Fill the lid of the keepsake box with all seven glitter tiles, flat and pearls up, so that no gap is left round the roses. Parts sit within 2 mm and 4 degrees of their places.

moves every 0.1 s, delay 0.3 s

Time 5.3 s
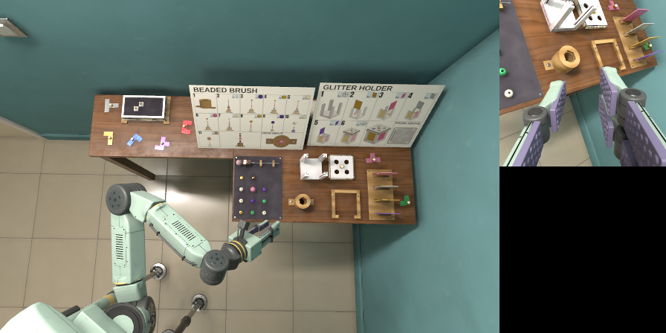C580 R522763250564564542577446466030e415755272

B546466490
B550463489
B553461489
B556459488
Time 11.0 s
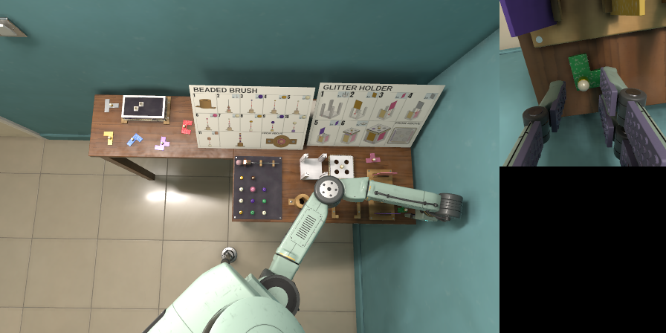C580 R657814265500600500518500598030e569770277

R500502500
R500501500500500500500
hold
hold
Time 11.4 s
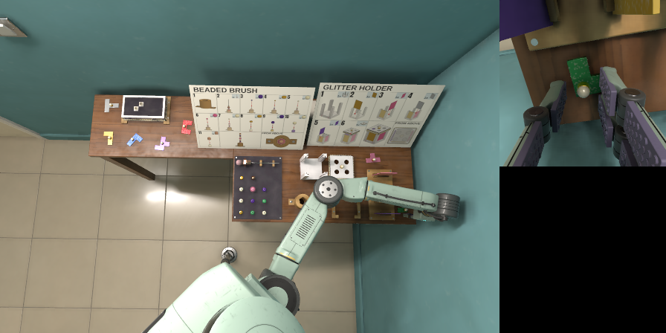C580 R657817265500600500518500598024e569772277

hold
hold
hold
R500498500
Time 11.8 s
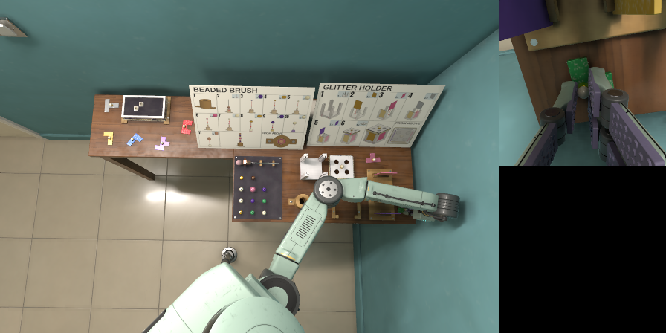C580 R657817265500600500518500598009e569772277

R500491500
R500481500
R500469500
R500459500e499462499
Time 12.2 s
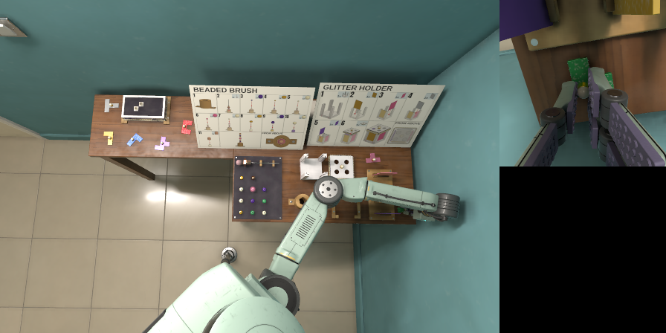C580 R657815265500600500518500598009e569771277

R499455500e497453498
R497453500501503499500e496455497
R490455501503513497500e486469502
R482456502507524494500e476475508
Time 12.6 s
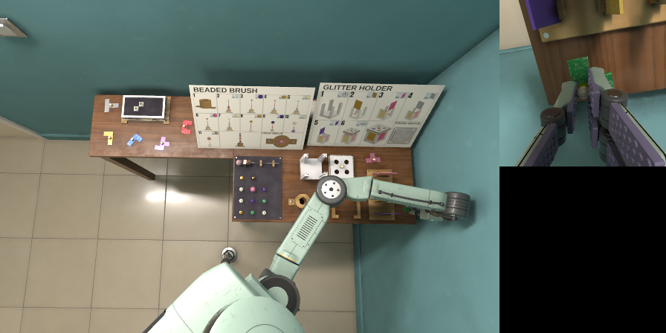C580 R657800265500600500518500598009e569758277

R471455503511537492500e461479514
R464455503516545491500e452481516
R462455504519548493500e449484514
R462456503522548495500e450485510
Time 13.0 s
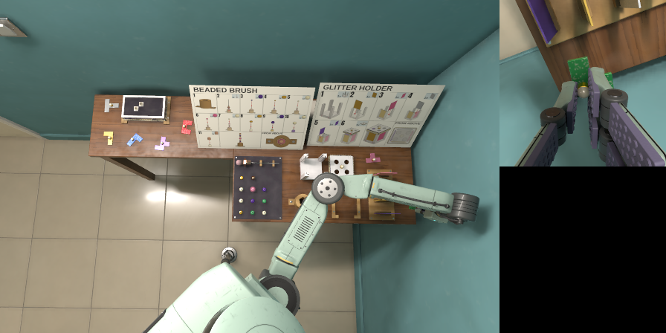C580 R649781266510599509549487586009e559746280

R461458503526548498500e450487507
R461463503528547500500e449493506
R461476504531546502500e448501505
R461489504533543503500e445511505
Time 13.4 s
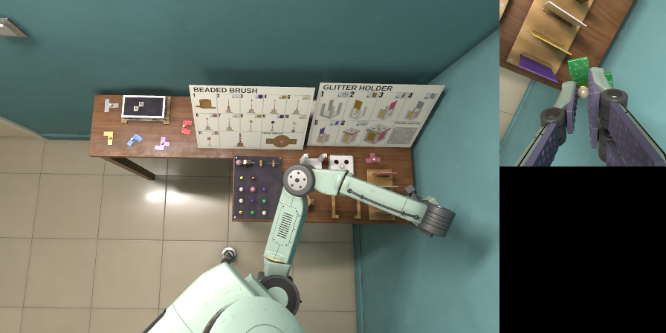C580 R633762267531591526589462527009e537740285

R462497504534540505500e445514502
R464499503534536506500
R473499502527526505500
R483500502518516504500
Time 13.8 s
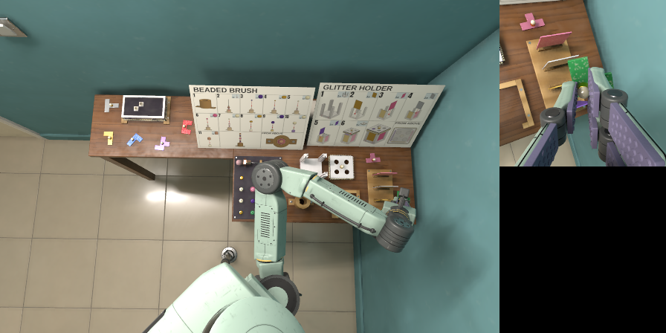C580 R617756269550577541583471453009e514743286

R492500501508508503500
hold
R500500500500500500500
hold
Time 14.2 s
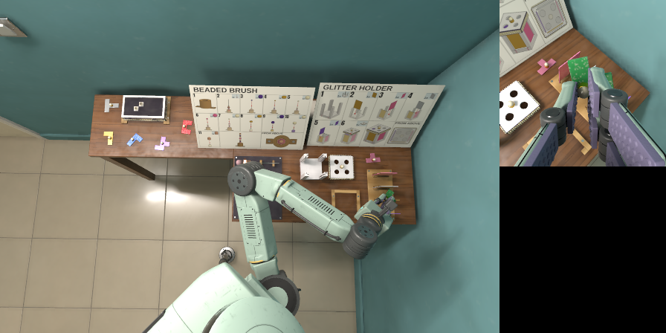C580 R608755269558567547567493426009e502748286

hold
B499501501
B498504508
B497509521
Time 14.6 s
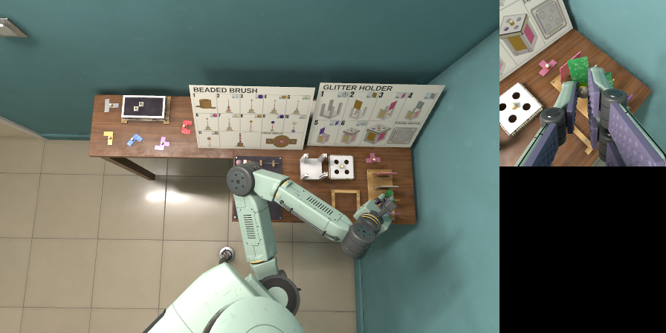C580 R608755269558567547567494426009e502748286

B494516537
B491522551
B489527562
B488529568
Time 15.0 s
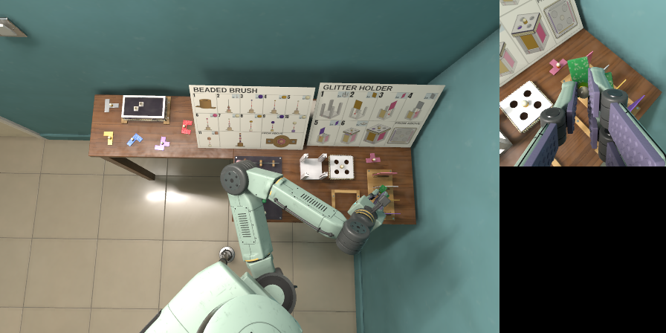C580 R599756278555567550572494430009e491747288

B487530570
B488529567
B489527564
B491522553
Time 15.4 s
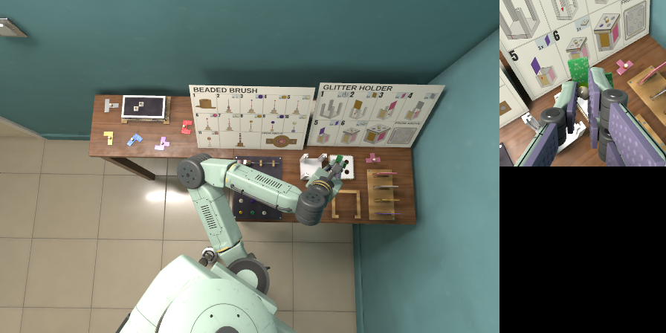C580 R562756302545567559583493445009e455748292

B493517540
B495511524
B498505511
B500504511
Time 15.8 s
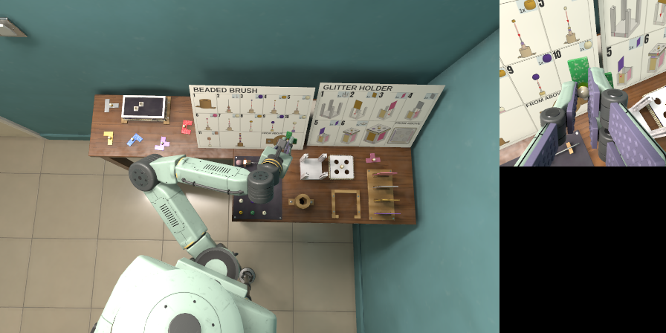C580 R528755317535567566591493459009e423748289

B501510523
B501518539
B501526553
B501530563
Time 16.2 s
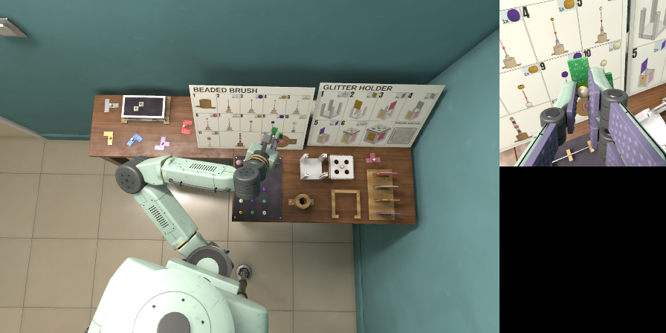C580 R519756321531567568593494464009e415747288

B501533569
B501534570
B501532567
B501528560
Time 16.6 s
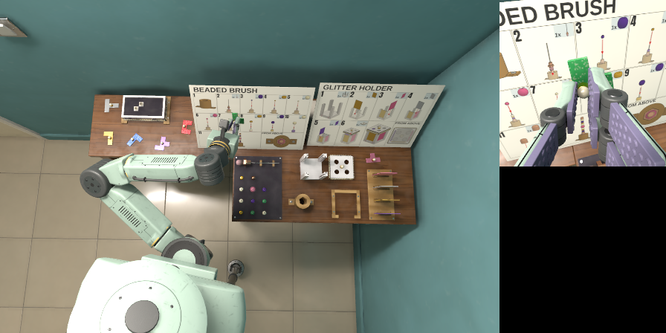C580 R479756334519567572598493480009e383748284

B501523550
B500517536
B500510522
hold
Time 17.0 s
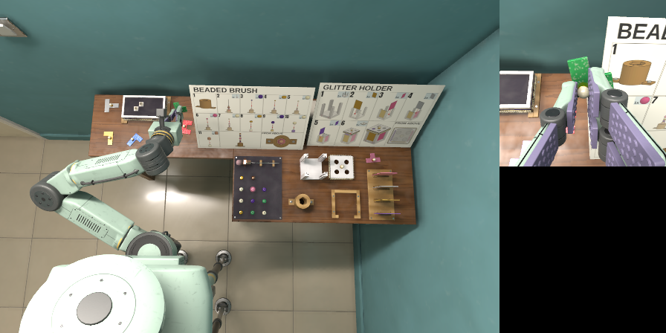C580 R437755340506567574600493498009e352748273

hold
hold
hold
hold
